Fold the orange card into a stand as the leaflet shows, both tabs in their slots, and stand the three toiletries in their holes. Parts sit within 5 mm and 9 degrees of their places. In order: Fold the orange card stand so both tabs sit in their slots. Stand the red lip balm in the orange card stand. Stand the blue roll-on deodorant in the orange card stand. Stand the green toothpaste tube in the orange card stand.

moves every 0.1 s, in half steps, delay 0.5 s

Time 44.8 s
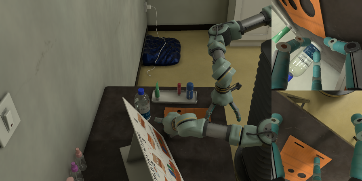C537 R580740511506599512497512401142t500418647i571541647m429541646e587677573 L516738497469561573516579440031t500525647i520489646m480489646e601696434

L505496509509500503500
L504492505514500506500
L506488498519502509500
L505482496522504510500
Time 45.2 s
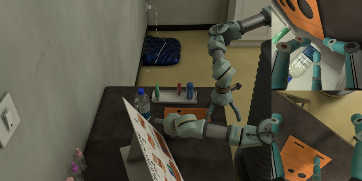C537 R580740511506599512497512401142t500418647i571541647m429541646e587677573 L516739498469561573516579440031t500524647i520489646m480489646e601696434

Rm502500501 L506478494524504511500t500499499
L507474496526504511500
L509472495528506510500
Rm503500501 L511472495526506511500t500498500
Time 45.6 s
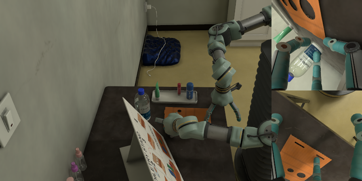C537 R580740511506599512497512401142t500418647i571541647m428541646e587677573 L516738499468555577513583446031t500525647i520489646m480489646e603699434

L510478497519504507500
hold
L503492501
Lt500498499
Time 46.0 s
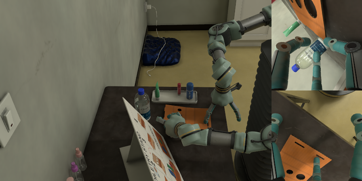C537 R580740511506599512497512401142t500418647i571541647m428541647e587677573 L517734498467541585507591459032t500525646i520489646m480489646e605702434

hold
L503496501501500502500
L506488500501506504500
L512476498502512508500
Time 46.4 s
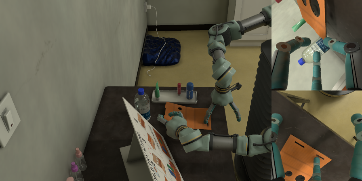C537 R580740511506599512496512401142t500418647i571541647m429541647e587677573 L518731497468533589503594467031t500524647i520489646m480489646e606704434

L524456497504520513500
L536442495505524517500
L550432493503528522500t500498499
L560432492500528525500
L570438491497528530500e525494459
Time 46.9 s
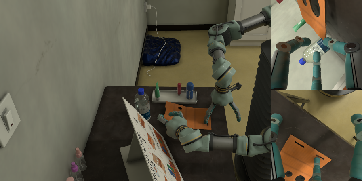C537 R580740511506599512496512401142t500418647i571541647m429541647e587677573 L519730497469531590500594467031t500524647i520489646m480489646e606703434

L577446491496526533500t500498500
L583456491496526535500
L587466490496526535500t500499500
L589476489498526534500
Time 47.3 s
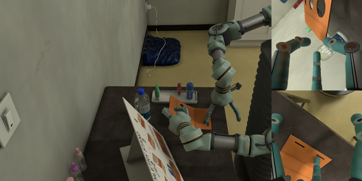C537 R580740511506599512496512401142t500418647i571541647m429541647e587677573 L526719496480527594484594470031t500524646i520489646m480489646e608700428

L591486488497524532500
L589496489498520528500
Rm503499501 L586504488498516521500t500501500
L577510491500510515500
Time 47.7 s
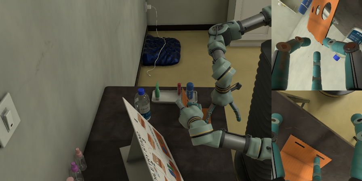C537 R580740511506599512496512401142t500418647i571541647m429541647e587677573 L540711494489526596460587472030t500523646i520489646m480489646e615700420

L565512492500506508500
L547510496
Rm504499501 L527506498
L501498502t500499500
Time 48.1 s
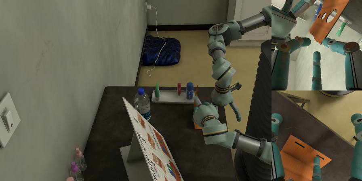C537 R580740511506599512496512401142t500418647i571541647m429541646e587677573 L555710491496526596442578477030t500523646i520489646m480489646e624701412

L473490506499500498500
L442484510500496492500
L419484515500490485500
Rm504499502 L405490517501484477500
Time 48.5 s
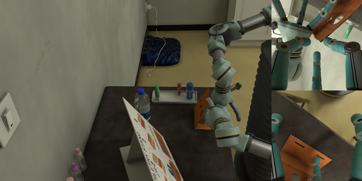C537 R580740511506599512497512401142t500418647i571541647m429541646e587677573 L565713490498526597439576478031t500524647i520489646m480489646e631702408

L400498516503480468500
L404510507503476463500t500501500
L411522498502476460500
Rm504498503 L433540485500480454500
